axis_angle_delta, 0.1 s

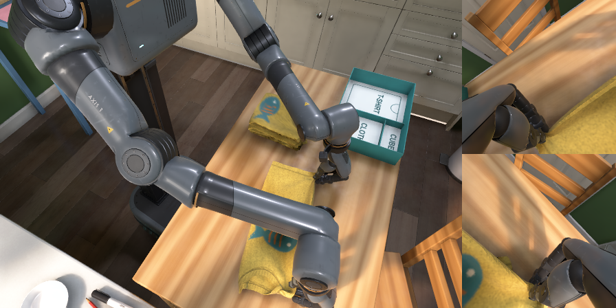R 660 -231 827, -43 -13 -89, 86 24 -45, 0, tips 16 36 124, 24 51 125, 6 52 125, -13 48 121. L 580 65 828, -43 -13 -89, -87 -22 45, 0, tips 13 -42 123, 24 -50 125, 6 -54 126, -13 -47 120. Base. Camera 626 -442 1541, -34 49 -80, 83 56 -1

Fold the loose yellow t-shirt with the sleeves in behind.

right position: -0.4 -0.1 0.4; rotation: 0.56 -0.83 -0.01 0.5; thumb: 0.4 3.2 -1.5; index: -0.2 -1.9 -0.9; middle: 0.0 -1.0 -0.5; ring: 0.0 0.0 0.0
left position: -0.3 0.0 0.4; rotation: 0.18 -0.98 0.02 0.5; gripper: 0.0; thumb: 0.8 -2.9 -1.4; index: -0.2 1.8 -0.8; middle: 0.0 1.2 -0.6; ring: -0.1 0.0 0.0
base: 0.0 0.0 0.0
